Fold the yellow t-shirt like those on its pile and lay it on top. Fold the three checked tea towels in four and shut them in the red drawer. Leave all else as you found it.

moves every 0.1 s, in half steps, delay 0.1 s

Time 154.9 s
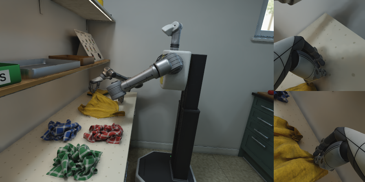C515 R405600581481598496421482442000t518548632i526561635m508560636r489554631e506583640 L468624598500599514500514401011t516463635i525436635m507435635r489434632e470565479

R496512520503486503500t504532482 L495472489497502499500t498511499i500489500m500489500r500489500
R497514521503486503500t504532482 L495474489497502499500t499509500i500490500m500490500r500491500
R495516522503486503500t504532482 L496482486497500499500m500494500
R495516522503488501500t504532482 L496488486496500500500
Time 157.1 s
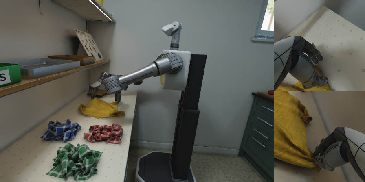C515 R400616598482598500436489424000t518548632i526561635m508560636r489554631e505576648 L462622586500600503500503400045t514480634i525419635m507419635r489419632e466555473

Rt504532482 L502516499
Rt504532482 L502512499
Rt504532482 L501508497
Rt504532482 L503504497
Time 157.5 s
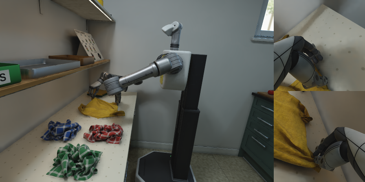C515 R400616598482598500436489424000t518548632i526561635m508560636r489554631e505576648 L462625586501600503500503400045t514480634i525419635m507419635r489419632e467557473

Rt504532482 L503506497
Rt504532482 L502504499
Rt504532482
Rt504532482
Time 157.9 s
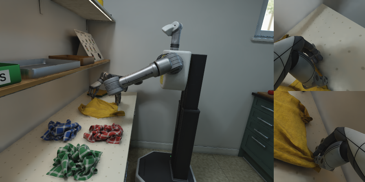C515 R400616598482598500436489424000t518548632i526561635m508560636r489554631e505576648 L462625586500600503499503400045t514480634i525419635m507419635r489419632e467557473

Rt504532482
Rt504532482
Rt504532482
Rt504532482
Rt504532482 Lt501496500i500502500m500502500r500503500
Rt504532482 Lt501492500i500505500m500506500r500506500
Rt504532482 Lt502489500i500508500m500509500r500509500
Rt504532482 Lt502487500i500510500m500510500r500511500
Rt504532482 L502502499t500499499i500511500m500511500r500511500
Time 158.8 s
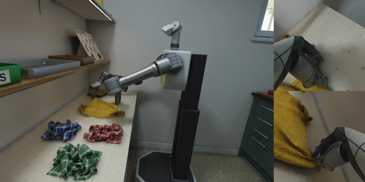C515 R400616598482598500436489424000t518548632i526561635m508560636r489554631e505576648 L462625585500600503500503400038t514478635i525423635m507424635r489424632e467557473

Rt504532482 Li500511500m500511500r500506500
Rt504532482 Lt502485497i500504499m500502499
Rt504532482 Lt503469492i499508496m500502497
Rt504532482 L504502498t505456485i498514493m499505496r500501500
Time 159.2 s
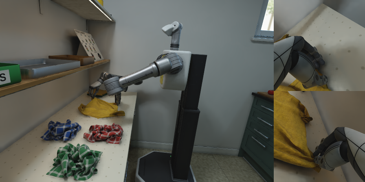C515 R400616598482598500436489424000t518548632i526561635m508560636r489554631e505576648 L462625586500600503500503400024t514477634i525436635m507436635r489434632e467557473

Rt504532482 Lt504467486i498515494m499508497r500502500
Rt504532482 Lt501481491m500507498r500503500
Rt504532482 Lt497517507i500494503m501494504
Rt504532482 Lt497515507i500498502m501496504
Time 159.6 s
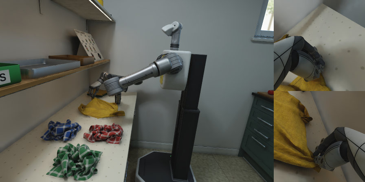C515 R400616598482598500436489424000t518548632i526561635m508560636r489554631e505576648 L462626586500600503500503400000t520447628i525439633m506442631r489436632e467558473

Rt504532482 Lt497512506i500500502m500497503
Rt504532482 Lt501489497i499506498m500503499r500504500
Rt504532482 Lt503473489i498515494m499508497r500505500
Rt504532482 Lt499504501i501500501m500500501r500500499
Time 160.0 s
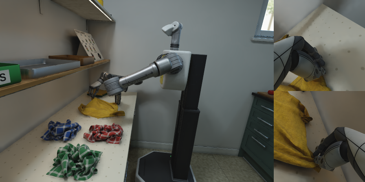C515 R400616598482598500436489424000t518548632i526561635m508560636r489554631e505576648 L462625586500600503500503400002t517457634i524439635m507438635r489438632e467558473

Rt504532482 Lt499506503i501500502m500500502r500502500
Rt504532482 Lt499504503i500503501m500502502r500505500
Rt504532482 Li500505500m500505500r500505500
Rt504532482 Lt500497500i500506499m500506499r500506500
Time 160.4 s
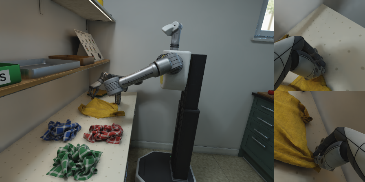C515 R400616598482598500436489424000t518548632i526561635m508560636r489554631e505576648 L462625586500600503500503400000t518455634i525441636m506441636r489442632e467558473

Rt504532482 Lt501495500i500507499m500506499r500504500
Rt504532482 Lt501494498i499505498m500502499
Rt504532482 Lt502478491i497513495m500506497
Rt504532482 Lt505465482i494521490m499511494
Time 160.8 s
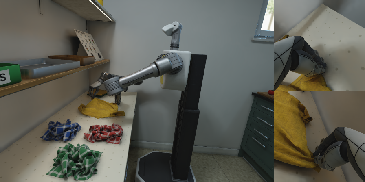C515 R400616598482598500436489424000t518548632i526561635m508560636r489554631e505576648 L462625586500600503499503400000t518454635i526444636m506446636r489448632e467557473

Rt504532482 Lt505461478i494523488m499512493
Rt504532482 Lt505463479i493523489m499511494
Rt504532482 Lt504465480
Rt504532482 Lt504465480
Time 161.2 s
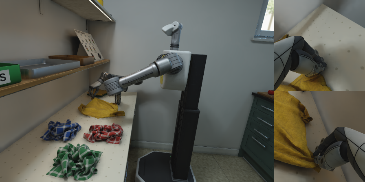C515 R400616598482598500436489424000t518548632i526561635m508560636r489554631e505576648 L462625585500600503500503400000t519449633i526444636m507451633r489448632e467557473

Rt504532482 Lt504465480i493525488
Rt504532482 Lt504465480
Rt504532482 Lt504465480
Rt504532482 Lt504465480
Rt504532482 Lt504465480
Rt504532482 Lt504465480
R502500499t504532482 L502498499t504465480
R501504497499500498500t504532482 L504492498t504465480
R501508497501500497500t504532482 L506482499t504465480
R500512496500500496500t504532482 L505474498t504465480
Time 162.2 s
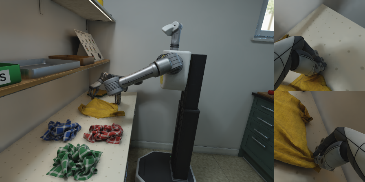C515 R399617598483599500436489424000t518548632i526561635m508560636r489554631e505576648 L462625586501600503499503400000t519448633i526443637m507451633r489448632e467557473

R500516496500500496500t504532482 L505470498t504465480
R500516496500500496500t504532482 L508468499t504465480
R499516498500500496500t504532482 L508468499t504465480
R501514497500500496500t504532482 L507472497t504465480
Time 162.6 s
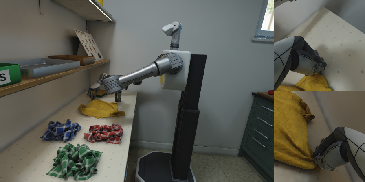C515 R399621597486599500436491424000t518548632i526561635m508560636r489554631e503576646 L463619585500600503500503400000t519448633i526443637m507451633r489448632e466554472

R501512497t504532482 L505478498t504465480
R501508497501498497500t504532482 L504482498t499506501i499502499m499494502r500496500
R501504497t504532482 Li499501499
Rt504532482 L502496499t499506500r500497500
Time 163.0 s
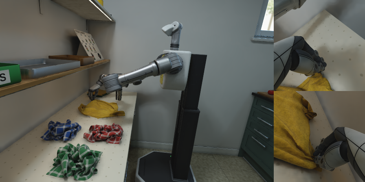C515 R399624597489599500436493424000t518548632i526561635m508560636r489554631e502576645 L464614585500600503500503400000t519449634i526443637m507450633r489448631e465552471

Rt504532482 Lt500500499i499504499m499496502
Rt504532482 Lt500500499
Rt504532482
Rt503526486i496484493m498491495r500503501 Lt500503500i500500499m500494502r500497500
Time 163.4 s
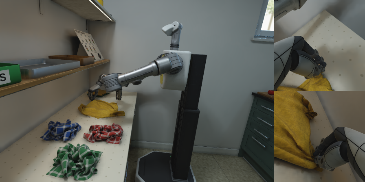C515 R399624597489599500436493423000t518548632i526561635m508560636r489554631e502576644 L464614585500600503500503400000t518452633i526442637m505448634r489445632e464552471

Rt499504496i498500498m499504498r500510501 Lt498514501i501489501m500490501r500487501
Rt496479501i499516500m499513499r500522501 Lt496525500i501478501m501480501r500477500
Rt495472502i499520501m500518500r500525500 Lt496525500i500477500m501477501r500481500
Rt495471503i500519501m500518501r500516499 Li499484499m501482500r500490499
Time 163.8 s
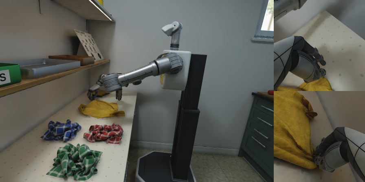C515 R399624597489599500436493423003t518545631i525565634m507564634r489565632e502576645 L464614585500600503500503400015t516466634i527433637m505436636r489432632e464552471

Rt498486501i500508501r500508499 Lt499506500i498493499r500493500
Rt499496500i500502500r500502499
Lr500497500
Rt500501500 Lt500499500i500501499
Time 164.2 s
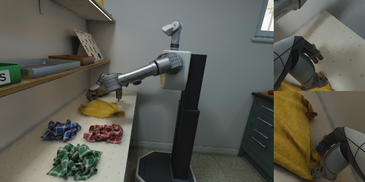C515 R399624597489599500436493423047t513519634i525582636m507582635r489582631e502576645 L464614585500600503500503400047t513481634i525417636m506418636r489418632e464552471

hold
hold
R504488498 L506490495501498502500
R503476501501500502500 L513480490
R503464503502498504500 L518472487500498500500
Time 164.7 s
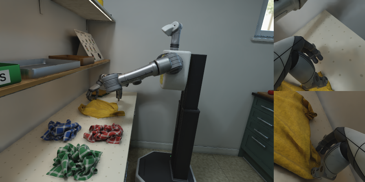C515 R399622597489599500436493423045t514520634i525582636m507582635r489582631e502576645 L464613585500600503500503400046t514480634i525418635m506418636r489418631e465552471

R502458505500496504500 L519466485500496500500
R502456510500494504500 L515466480500494500500
R506458513502492504500 L509470476500494500500
R509462520502490505500 L505472473500492500500
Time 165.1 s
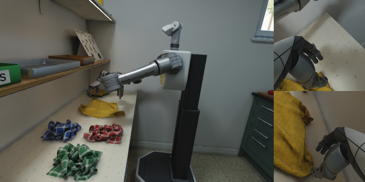C515 R399614599486599500439491421045t514520634i525582636m507582635r489582631e502573648 L468606581499600504504504400046t514480634i525418635m506418636r489418631e465550467

R512464527501488508500 L502474471500490500500
R518468534501488508500 L504476470500490500500
R521472537503488507500 L503478468500490500500
R522478538502488505500 L503484468500490500500
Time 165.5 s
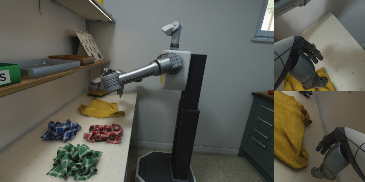C515 R402607606480598501447490416046t514520634i525582636m507582635r489582631e505570655 L468601575499600504511504401046t514480634i525418635m506418636r489418631e466549461

R521482537502490505500 L501488469498492501500
R518488529502492504500 L502492475498494501500
R513492523501494502500 L501494484500496500500
L502496490
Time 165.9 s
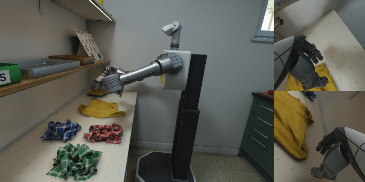C515 R405604613476597501453489412046t514520634i525582636m507582635r489582631e509568661 L468599569498600504517504401046t514480634i525418635m506418636r489418631e467549455

hold
R502498499500500500500 L501500497
hold
hold
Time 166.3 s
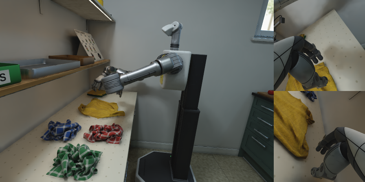C515 R405604614476597500454489412046t514520634i525582636m507582635r489582631e510568662 L468599569499600504517504402046t514480634i525418635m506418636r489418631e468549454

hold
L497508503m500501499r500501500
L492518510500498500500t500495500i500502500m500502499
L485528516t500499500i500501500m500501500
L482534519500496500500t500498500
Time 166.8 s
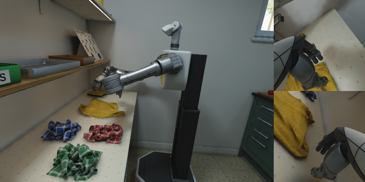C515 R406604614476597500454489412046t514520634i525582636m507582635r489582631e510568662 L467601570499600503518504402044t514479634i525419635m506419635r489419631e468550455

L479540521t500501500
L478544523500496500500
L476544524500494500500
L476544524e502520532
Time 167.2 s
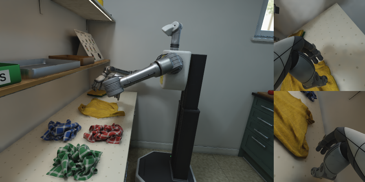C515 R405604614476597500454489412046t514520634i525582636m507582635r489582631e510568662 L462610575499600503520503402043t514478634i525420635m506419635r489419631e468555460

L479540523500496500500
L482534519
L488526512501498502500
L490516507501498502500
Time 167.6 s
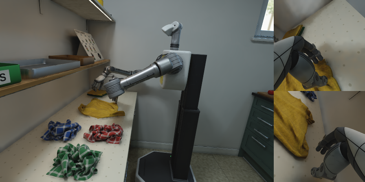C515 R405604614476597500454489412046t514520634i525582636m507582635r489582631e510568662 L457619580500600502523502403043t514479634i525420635m506419635r489419631e469559467

L497506503
hold
hold
L501498497
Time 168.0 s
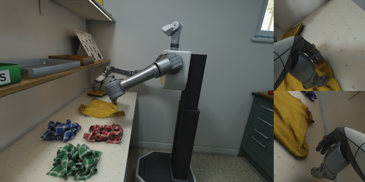C515 R405604614476597500454489412046t514520634i525582636m507582635r489582631e510568662 L455621581500600502524502403043t514479634i525420635m506419635r489419631e469561468

hold
hold
L501498497
hold
L501498497
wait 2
L501502497
L501510497
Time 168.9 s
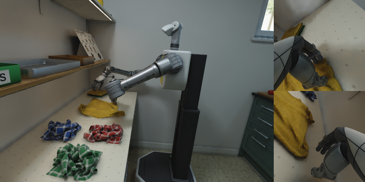C515 R405604614476597500454489412046t514520634i525582636m507582635r489582631e510568662 L455621581499600502524502403043t514479634i525420635m506419635r489419631e469561468

L504516498
L504516498
L502512499
L502506499
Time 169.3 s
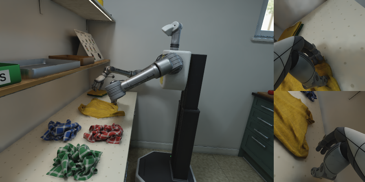C515 R405604614476597500454489412046t514520634i525582636m507582635r489582631e510568662 L455625581500600502524502403043t514479634i525420635m506419635r489419631e470563468

L502504499
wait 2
Lt500500501
hold
L501504497i500499501
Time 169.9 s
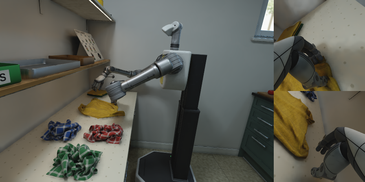C515 R406604614476597500454489412046t514520634i525582636m507582635r489582631e510568662 L455625581499600502524503403043t514479634i525420635m506420635r489419631e471563468

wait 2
R501498497 L501504497t500497500i500503500m500502500r500503500
L501502497t501494500i500506500m500505501r500506500
Lt502490500i500509500m500509501r500509500
Lt502487500i500511500m500511500r500510500
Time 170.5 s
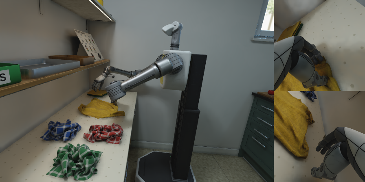C515 R406604614476597500454489412046t514520634i525582636m507582635r489582631e510568662 L455625581499600502524502403040t514478635i525422636m506421635r489422631e470563469

Lt502487499i500512499m500512499r500511500
L504502498t502489499i500508499m500507499r500506500
Lt500501499i500507499m500506499r500506500
L502500499t500497499i499503499m500501500r500505500
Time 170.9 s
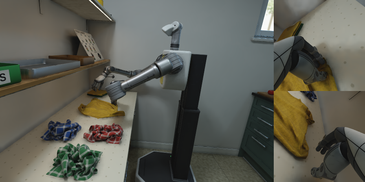C515 R406604614476597500454489412046t514520634i525582636m507582635r489582631e510568662 L455625581499600502524502403016t516466635i525434636m506434635r489434632e470563468

Lt502483494i498510496m500505498r500506500
L503502497t503469487i497517493m500508496
Lt504466484i497518492m500509496
L503502497t503473487
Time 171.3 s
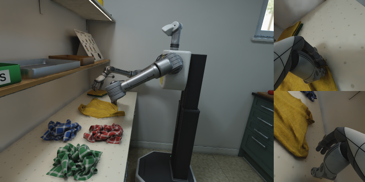C515 R405604614476597500454489412046t514520634i525582636m507582635r489582631e510568662 L455625581499600502524503403002t518457632i524440634m506438634r489440632e471563468

L501504497t502474488i498516493
Lt502476488r500501500
Lt502478490i499516494m499507497r500502500
Lt501482492i499514495m499506498
Lt501484494i499513496
Lt501486495i498511496r500502499
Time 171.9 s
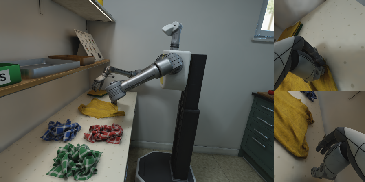C515 R405604614476597500454489412046t514520634i525582636m507582635r489582631e510568662 L455625581499600503524503403001t518456632i525439635m506438634r489442632e471563468

Lt501488496i498510497m500505499
Lt500490497i499508497m500504499
Lt500492498i499507498m500503499r500501500
Lt500494498
Lt500496499i500505499m500502499r500501500
L503502497t500497499i500504499
Lt500498500m500501500
Lt500499500i500503499
Lt499500500
Lt500494498i499505498m500503499r500501500
Lt502482493i498512495m500506497
Lt503470486i497519492m499510496
